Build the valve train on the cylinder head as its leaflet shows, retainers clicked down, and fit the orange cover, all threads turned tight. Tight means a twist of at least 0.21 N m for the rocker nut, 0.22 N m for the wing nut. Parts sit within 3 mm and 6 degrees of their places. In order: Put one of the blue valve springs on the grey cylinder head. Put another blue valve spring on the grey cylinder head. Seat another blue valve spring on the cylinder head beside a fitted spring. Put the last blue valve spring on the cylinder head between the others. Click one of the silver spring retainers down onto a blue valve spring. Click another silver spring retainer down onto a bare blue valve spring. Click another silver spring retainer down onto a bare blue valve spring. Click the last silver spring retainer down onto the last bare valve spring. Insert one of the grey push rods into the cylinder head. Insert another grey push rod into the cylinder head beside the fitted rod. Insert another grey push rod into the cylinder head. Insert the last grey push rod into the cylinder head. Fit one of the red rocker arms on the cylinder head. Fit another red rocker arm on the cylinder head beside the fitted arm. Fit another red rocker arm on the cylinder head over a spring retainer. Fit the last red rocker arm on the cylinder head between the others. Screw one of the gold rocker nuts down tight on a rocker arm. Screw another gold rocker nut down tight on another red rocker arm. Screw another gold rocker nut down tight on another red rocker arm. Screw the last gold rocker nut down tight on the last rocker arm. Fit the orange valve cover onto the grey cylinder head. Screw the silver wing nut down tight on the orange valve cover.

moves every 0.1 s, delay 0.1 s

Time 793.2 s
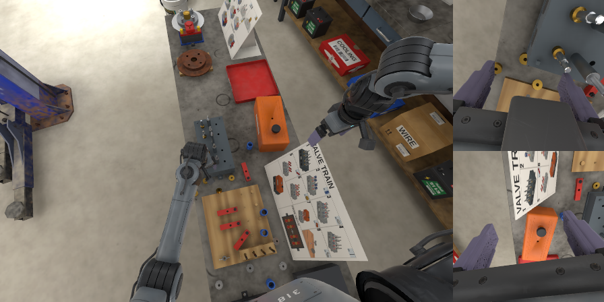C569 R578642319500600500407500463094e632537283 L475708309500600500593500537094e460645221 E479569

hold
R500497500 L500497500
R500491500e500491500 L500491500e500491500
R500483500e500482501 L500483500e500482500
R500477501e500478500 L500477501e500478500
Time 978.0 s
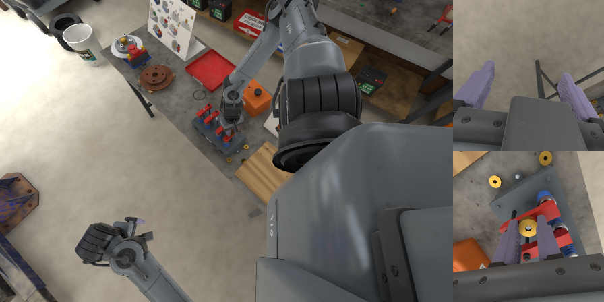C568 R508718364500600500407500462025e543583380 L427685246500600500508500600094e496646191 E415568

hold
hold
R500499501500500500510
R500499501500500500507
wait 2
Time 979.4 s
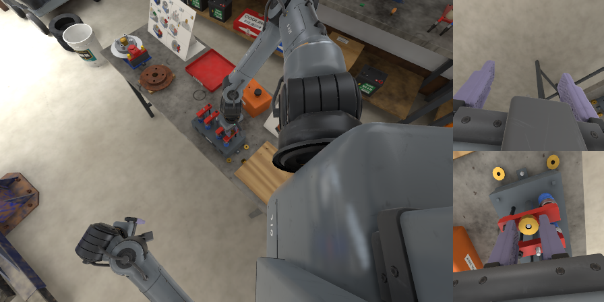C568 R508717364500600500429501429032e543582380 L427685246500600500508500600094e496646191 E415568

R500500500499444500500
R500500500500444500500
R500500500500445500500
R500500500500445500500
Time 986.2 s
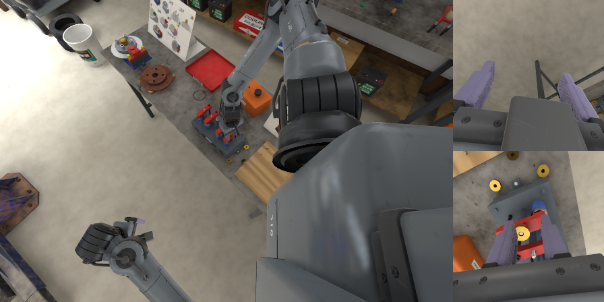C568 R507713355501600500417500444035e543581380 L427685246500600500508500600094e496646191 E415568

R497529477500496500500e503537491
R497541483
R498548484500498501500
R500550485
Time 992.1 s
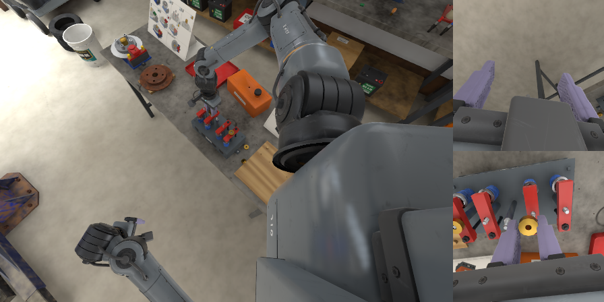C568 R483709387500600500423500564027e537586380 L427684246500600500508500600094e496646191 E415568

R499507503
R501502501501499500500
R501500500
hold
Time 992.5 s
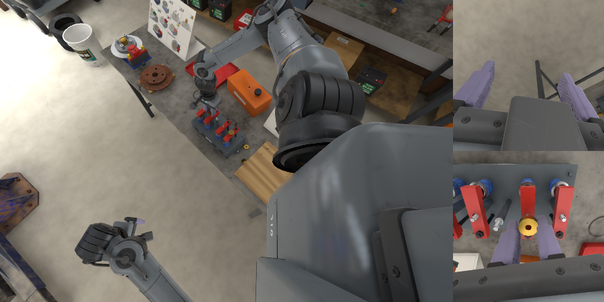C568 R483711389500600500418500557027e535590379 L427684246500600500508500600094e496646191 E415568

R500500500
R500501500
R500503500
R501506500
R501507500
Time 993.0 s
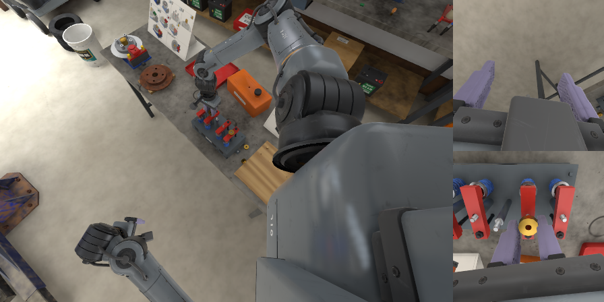C568 R483712389500600500418500557027e535591378 L427684246500600500508500600094e496646191 E415568

R500508500
R499507500
R500506500
hold
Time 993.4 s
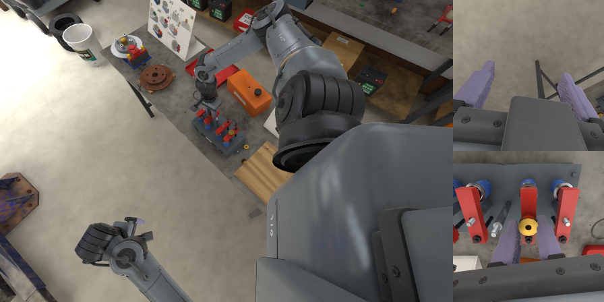C568 R483715389500600500418500557027e535593378 L427684246500600500508500600094e496646191 E415568

R500501500
hold
hold
R500501500500524500500
R500501500501548500500
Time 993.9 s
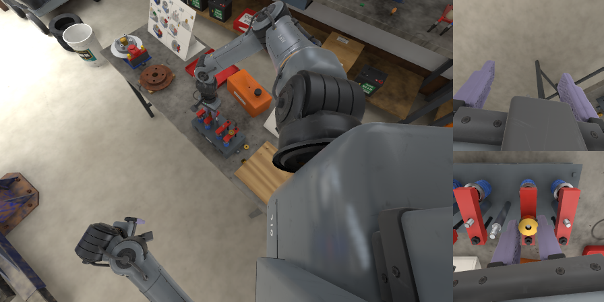C568 R483716389500600500421500561027e535594378 L427684246500600500508500600094e496646191 E415568

R500501500501556500500
R500501500500556500500
R500501500500557500500
R500501500501557500500
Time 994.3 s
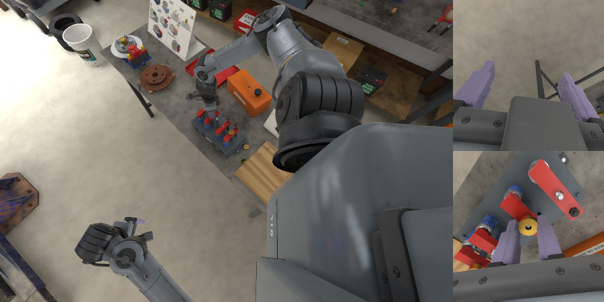C568 R483716389501600500493500600027e536596377 L427684246500600500508500600094e496646191 E415568

R500501500501557500500
R500501500501557500500
R500501500501557501500
R500501500501556501500
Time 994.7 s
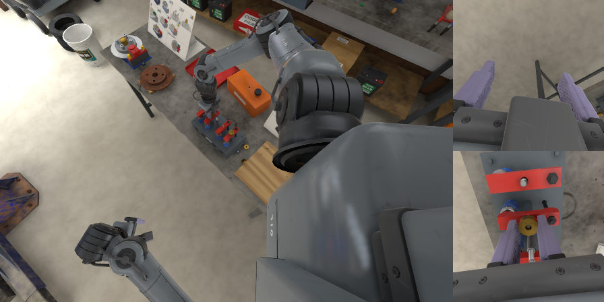C568 R483716389501600500572499569027e537598376 L427684246500600500508500600094e496646191 E415568

R500501500500556500500
R500501500500557500500
R500501500500557500500
R500501500500557500500
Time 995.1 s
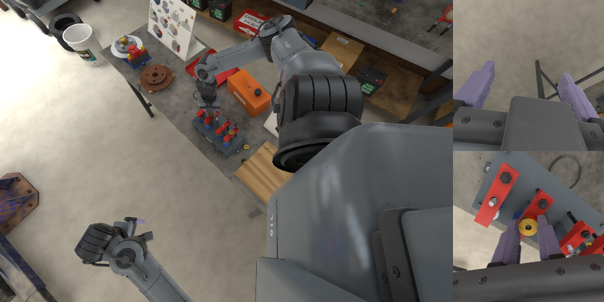C568 R483716389500600500599500489027e539600375 L427684246500600500508500600094e496646191 E415568

R500501500501557500500
R500501500501557500500
R500501500500556500500
R500501500500556501500
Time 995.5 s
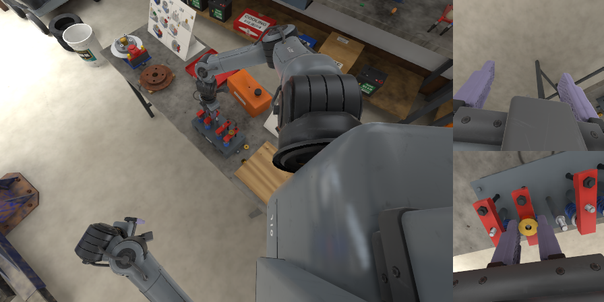C568 R483716389501600501555500417027e541605373 L427684246500600500508500600094e496646191 E415568

R500501500501556501500
R500501500500557500500
R500501500500557500500
R500501500500556501500
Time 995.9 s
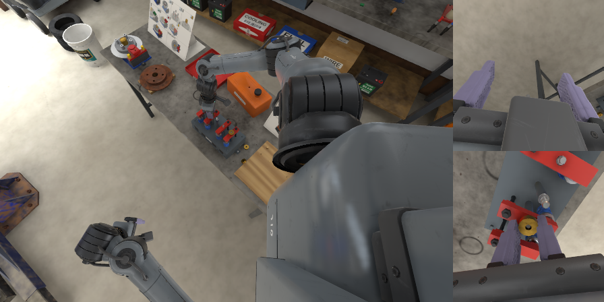C568 R483716389501600500472501404027e544611370 L427684246500600500508500600094e496646191 E415568

R500501500500556501500
R500501500500556500500
R500501500500556500500
R500501500501552500500
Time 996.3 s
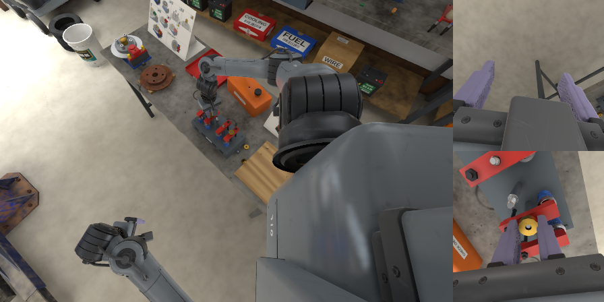C568 R483716389501600500409501459027e546618365 L427684246500600500508500600094e496646191 E415568

R500501500501532500500
R500501500500511500500
hold
hold
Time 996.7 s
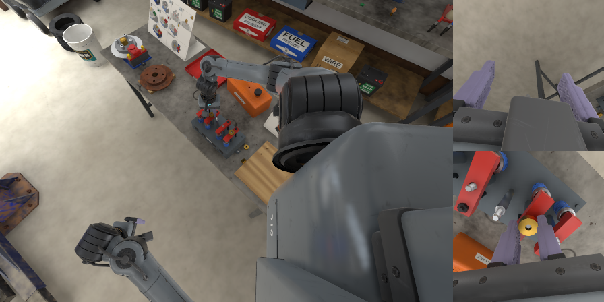C568 R483716389501600501400501498027e547622362 L427684246500600500508500600094e496646191 E415568

R500501500500499500510
R500501500500499500505
hold
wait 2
R499500500
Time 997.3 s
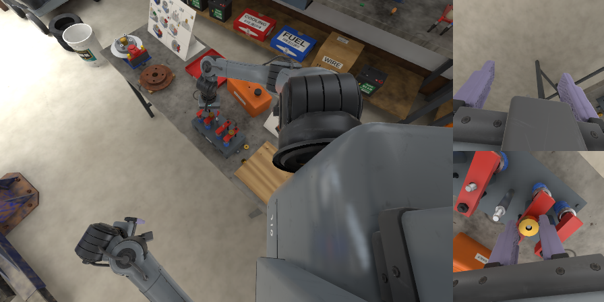C568 R483717389501600500400501498032e546622362 L427684246500600500508500600094e496646191 E415568

R499499500500487500500
R500498500500465500500
R500498500500450500500
R500499500499445500500
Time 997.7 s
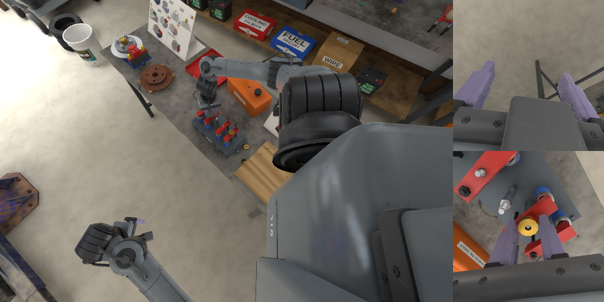C568 R483716389501600501407501463032e546620363 L427684246500600500508500600094e496646191 E415568

R500500500499444500500
R500500500500445500500
R500500500500445500500
R500500500499445500500
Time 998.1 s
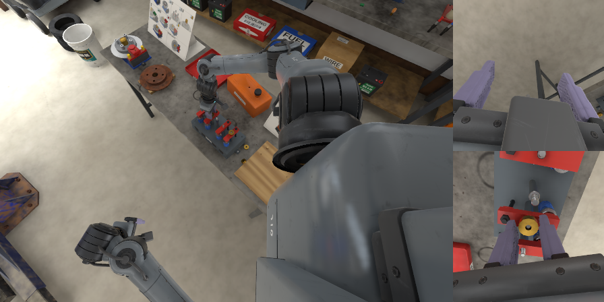C568 R483716389500600501467501405032e545613369 L427684246500600500508500600094e496646191 E415568

R500499500499445500500
R500500500500445500500
R500500500500445500500
R500500500500445500500
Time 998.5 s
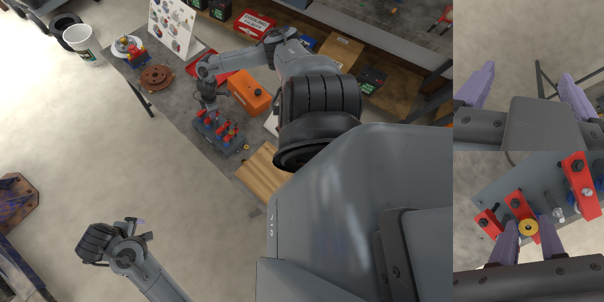C568 R483716389500600500550500414032e542606372 L427684246500600500508500600094e496646191 E415568

R500500500500445500500
R500500500500445499500
R500500500500445499500
R500499501499445500500
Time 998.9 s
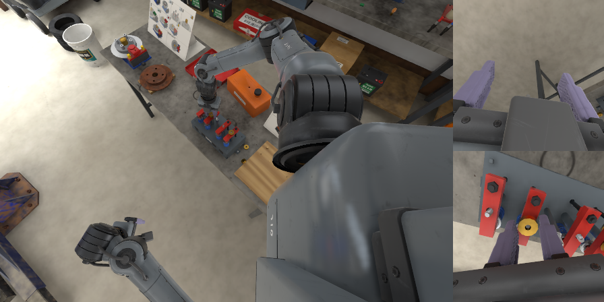C568 R483716389501600501598499481032e540601375 L427684246500600500508500600094e496646191 E415568

R500500500499445500500
R500500500500445500500
R500500499500445500500
R500500500499445500500
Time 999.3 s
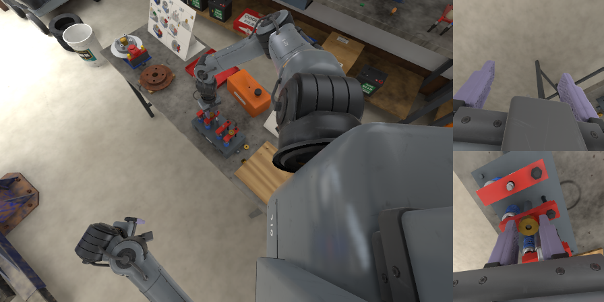C568 R483716389501600501578499562032e537598376 L427684246500600500508500600094e496646191 E415568

R500500501499445500500
R500501500500445500500
R500502500500458500500
R500501500500480500500
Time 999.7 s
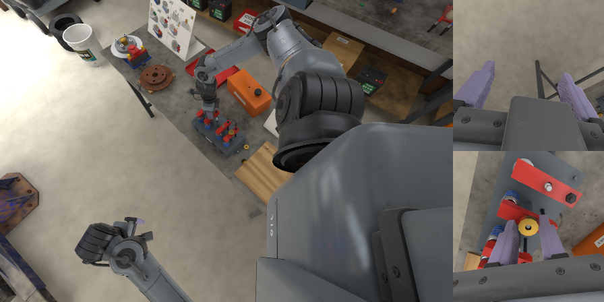C568 R483717389500600501508499600032e536596377 L427684246500600500508500600094e496646191 E415568

hold
hold
R500500500500501500468
hold
hold
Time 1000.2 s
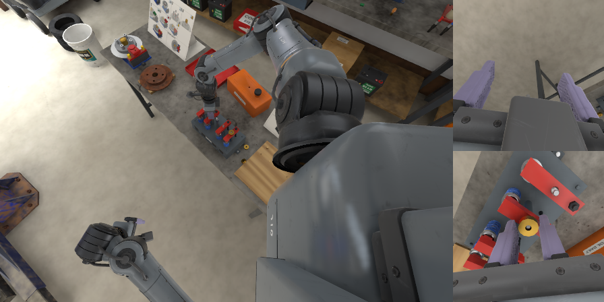C568 R483717389500600501498499600032e535596377 L427684246500600500508500600094e496646191 E415568

hold
R500500500500504500500
R500500500500524500500
R500500500500545500500
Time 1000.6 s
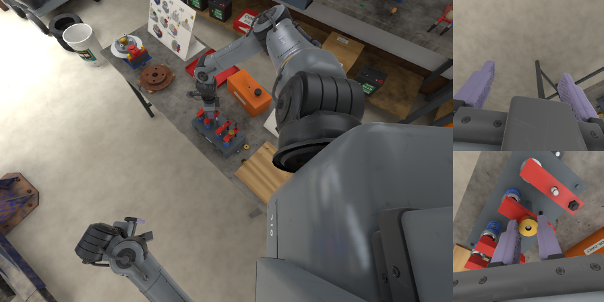C568 R483717389500600501501499600027e535596377 L427684246500600500508500600094e496646191 E415568

R500500500500553500500
R500500500500555500500
R500500500501556500500
R500500500501555500500
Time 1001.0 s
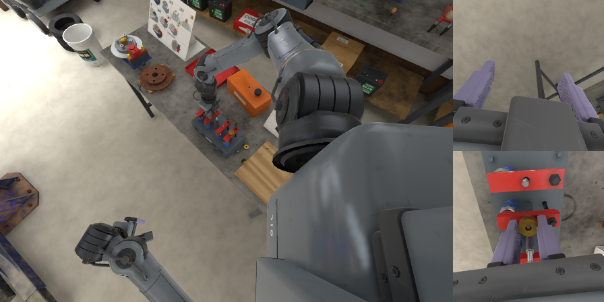C568 R483717389501600500570499572027e537598376 L427684246500600500508500600094e496646191 E415568

R500500500501555500500e507509496
R500500500500555500500
R500500500500555500500
R500500500501556500500
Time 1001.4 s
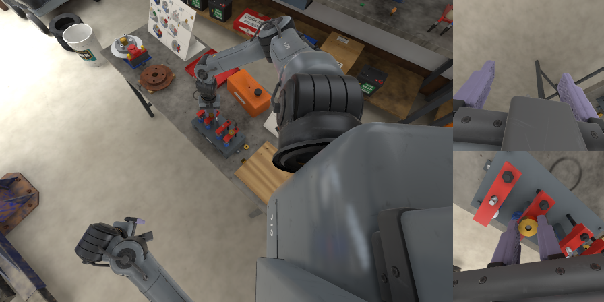C568 R483717389501600500600499494027e539601375 L427684246500600500508500600094e496646191 E415568

R500500500501556500500
R500500500500555501500
R500500500500555501500
R500500500500556500500
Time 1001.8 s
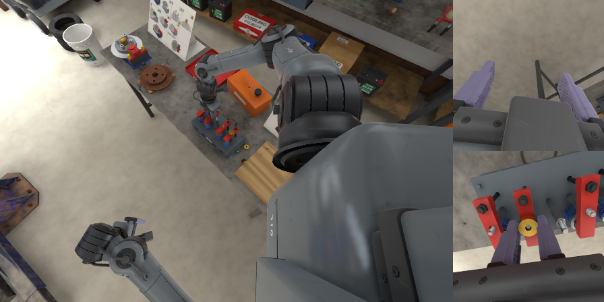C568 R483717389501600501561500421027e541605373 L427684246500600500508500600094e496646191 E415568

R500500500500555500500
R500500500501555500500
R500500500501555500500
R500500500500556501500
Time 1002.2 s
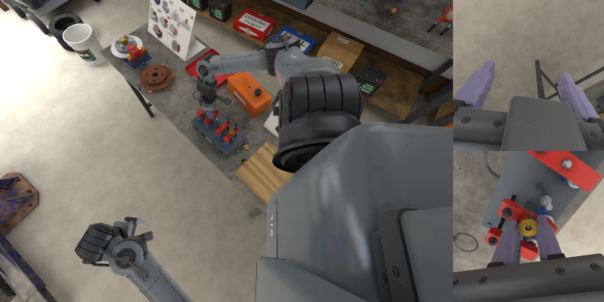C568 R483717389501600501480501402027e544611370 L427684246500600500508500600094e496646191 E415568

R500500500500555501500
R500501500500555500500
R500501500500555500500
R500501500500551500500
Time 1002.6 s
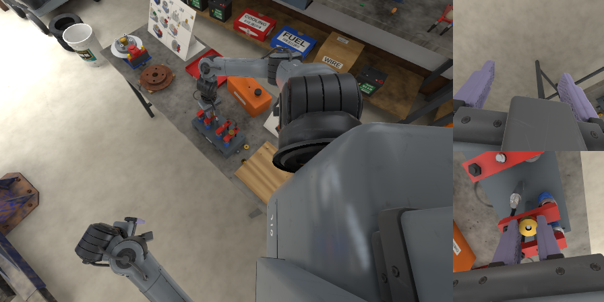C568 R483717389501600500413501451025e546618365 L427684246500600500508500600094e496646191 E415568

R500501500500532500500
hold
hold
hold
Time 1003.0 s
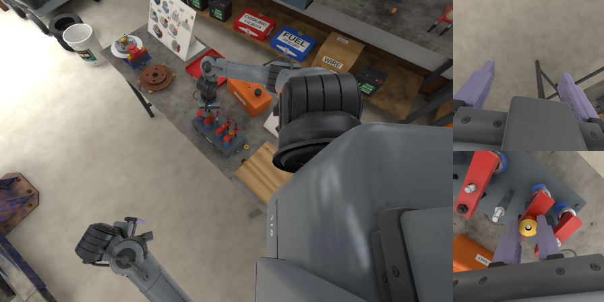C568 R483717389501600500400501499025e546623361 L427684246500600500508500600094e496646191 E415568

R500500500500500500500
hold
hold
hold
R500500500500500500510
R500500500500500500507
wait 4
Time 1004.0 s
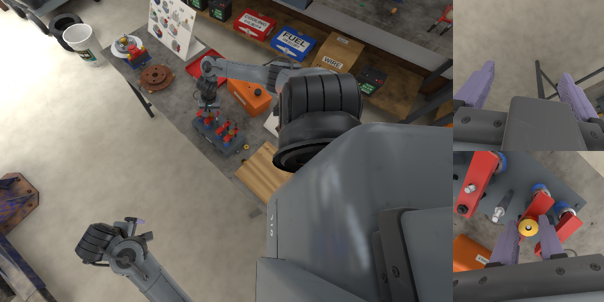C568 R483717389501600500400501500035e546623361 L427684246500600500508500600094e496646191 E415568

R500500500500491500500
R500499500500469500500
R500498500500451500500
R500499500500445500500
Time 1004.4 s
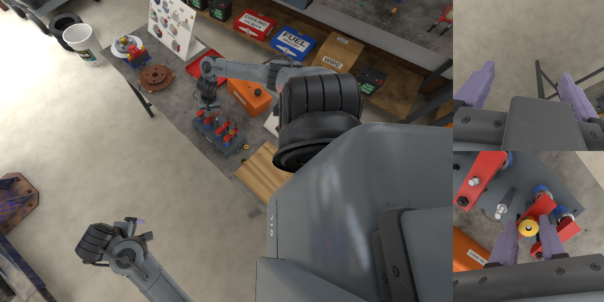C568 R483717389501600500403501478032e546621363 L427684246500600500508500600094e496646191 E415568

R500500500500445500500
R500500500499445500500
R500500500499445500500
R500500500500445500500
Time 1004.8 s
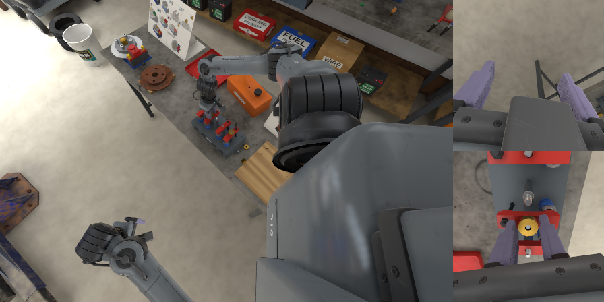C568 R483717389500600500453501412032e545613368 L427684246500600500508500600094e496646191 E415568

R500500500500445500500
R500499500500445500500
R500499500500445500500
R500500500500445499500
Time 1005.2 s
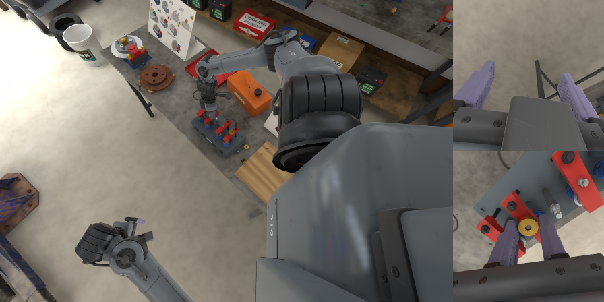C568 R483717389500600501535501406032e543607372 L427684246500600500508500600094e496646191 E415568

R500500500499445499500
R500500500499445500500
R500500500500445500500
R500500500500445500500
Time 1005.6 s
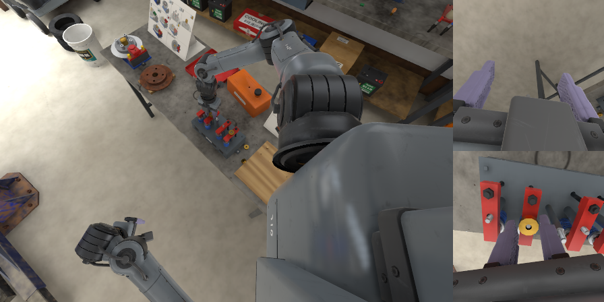C568 R483717389501600500594499466032e540602375 L427684246500600500508500600094e496646191 E415568

R500500500499445500500
R500500500499445500500
R500500500500445500500
R500500500500445500500
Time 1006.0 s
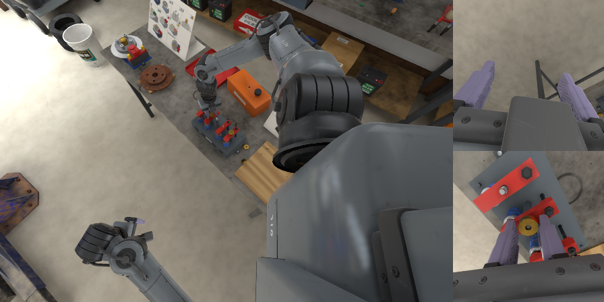C568 R483717389501600500588499548032e537598376 L427684246500600500508500600094e496646191 E415568

R500500500500445500500
R500501500500445500500
R500502500499453500500
R500501500499475500500
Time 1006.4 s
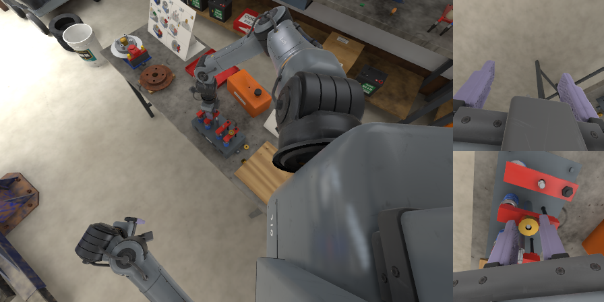C568 R483717389500600501521499598032e536596377 L427684246500600500508500600094e496646191 E415568

hold
hold
R500500500500500500468
hold
hold
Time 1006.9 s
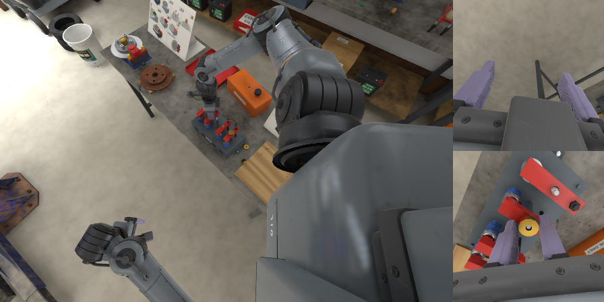C568 R483717389500600500499500600032e535596377 L427684246500600500508500600094e496646191 E415568

hold
R500500500500502500500
R500500500500520500500
R500500500501542500500
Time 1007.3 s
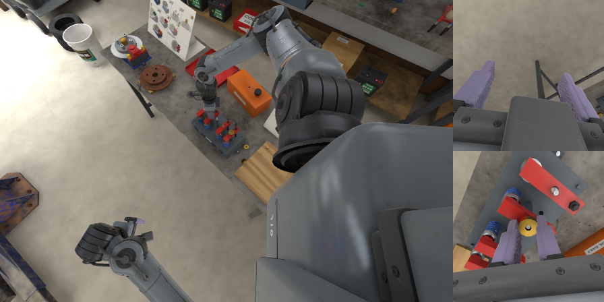C568 R483717389500600500500500600025e535596377 L427684246500600500508500600094e496646191 E415568

R500500500501552500500
R500500500501555500500
R500500500501555500500
R500500500501555500500
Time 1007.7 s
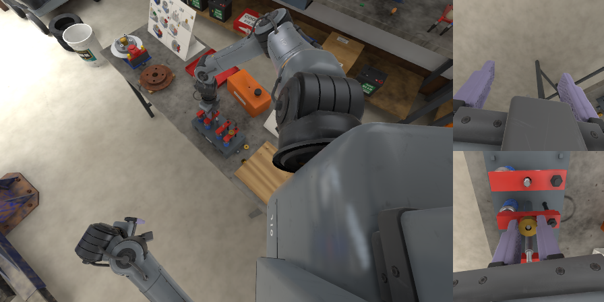C568 R483717389500600500567500574025e537598376 L427684246500600500508500600094e496646191 E415568

R500500500500555500500
R500500500500556500500e506510496
R500500500500556500500
R500500500501555500500
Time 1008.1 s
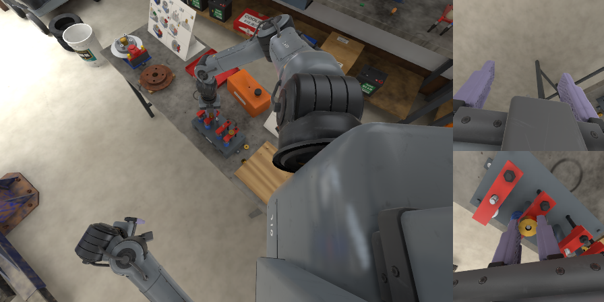C568 R483717389500600500600500497025e539601375 L427684246500600500508500600094e496646191 E415568

R500500500501555500500
R500500500500555500500
R501500500500555501500
R501500500500555501500
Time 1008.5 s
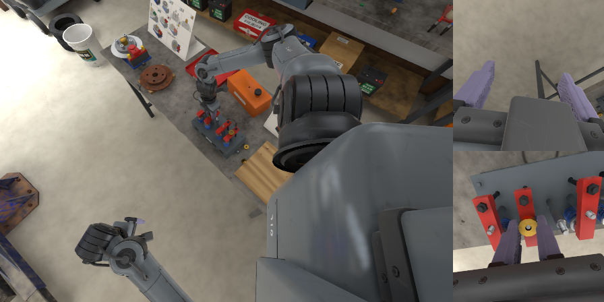C568 R483717389501600500564500423025e541605373 L427684246500600500508500600094e496646191 E415568

R501500500500555500500
R501500500500555500500
R501500500500555500500
R501500500500555500500
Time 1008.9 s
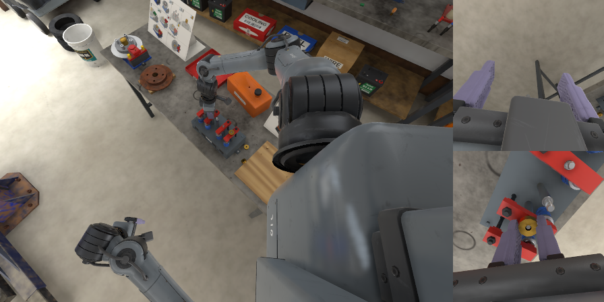C568 R483717389500600500484500401025e544611370 L427684246500600500508500600094e496646191 E415568

R500500500500555500500
R500500500500555500500
R500500500500555500500
R500500499500554500500
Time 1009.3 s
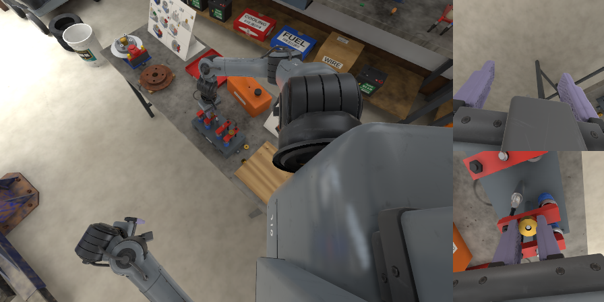C568 R483717389500600500415500448025e546618365 L427684246500600500508500600094e496646191 E415568

R500500499500536500500
R500500499500513500500
hold
R500500499500500500500
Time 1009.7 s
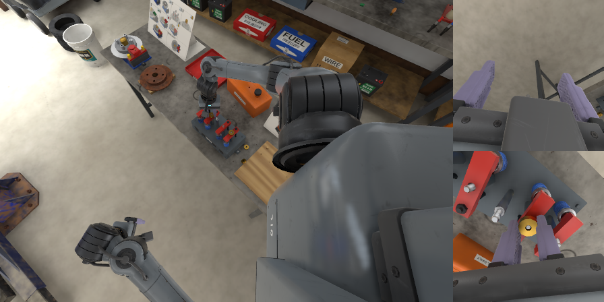C568 R483717389500600500400500499025e546622361 L427684246500600500508500600094e496646191 E415568

hold
R500500499500500500510
R500500499500499500507
hold
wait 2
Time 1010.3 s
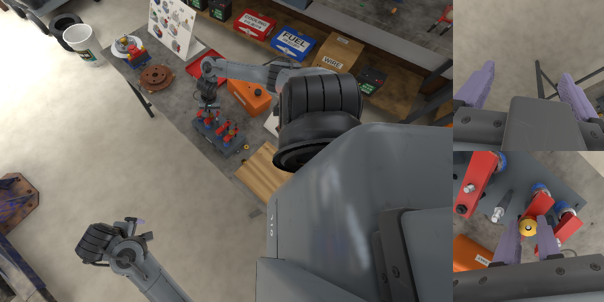C568 R483717389501600500400501499030e546622361 L427684246500600500508500600094e496646191 E415568

hold
R500499501500498500500
R500499500500481500500
R500498500500459500500
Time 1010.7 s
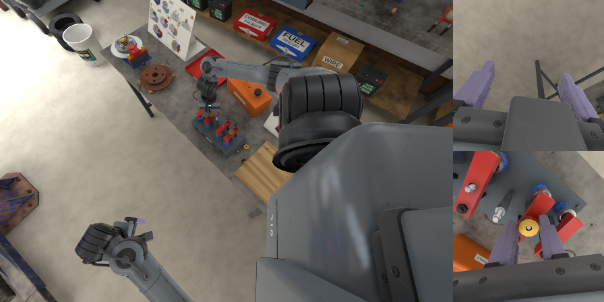C568 R483717389501600500400501494032e547622362 L427684246500600500508500600094e496646191 E415568

R500499500500447500500
R500500500500445500500
R500500499499445500500
R500499500499445500500
